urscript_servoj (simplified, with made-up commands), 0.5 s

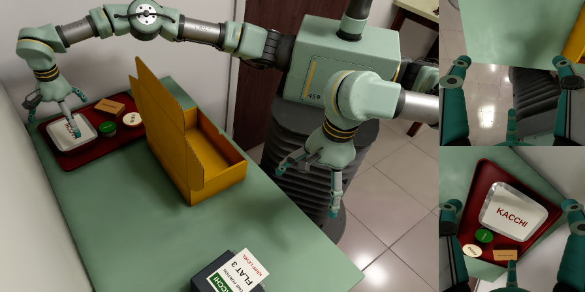R joints -48 118 8 38 -73 98 -129, 391 -737 99, 0 0 -100, -53 -85 0, 142, tips 0 -92 140, 80 46 140, -80 46 140. L joints 114 12 -90 91 -105 116 -49, 453 -3 207, 0 0 -100, 0 -100 0, 142, tips 0 82 147, 71 -41 147, -71 -41 147. Torso joints 217. Base. Camera 940 -89 768, -66 -19 -73, -32 95 4
right: servoj([-0.8369, 2.0661, 0.1395, 0.6594, -1.2818, 1.7029, -2.2596])
right: rq_move(0)
right: set_thumb([0.000, -0.092, 0.140])
right: set_index([0.080, 0.046, 0.140])
right: set_middle([-0.080, 0.046, 0.140])
left: servoj([1.9932, 0.2173, -1.5729, 1.5915, -1.8329, 2.0235, -0.8548])
left: rq_move(0)
left: set_thumb([0.000, 0.082, 0.147])
left: set_index([0.071, -0.041, 0.147])
left: set_middle([-0.071, -0.041, 0.147])
set_torso([0.217])
set_base([0.000, 0.000, 0.0000])

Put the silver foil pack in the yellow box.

right: servoj([-0.9200, 2.0087, 0.1870, 0.7532, -1.2398, 1.5312, -2.1498])
right: set_thumb([0.000, -0.093, 0.140])
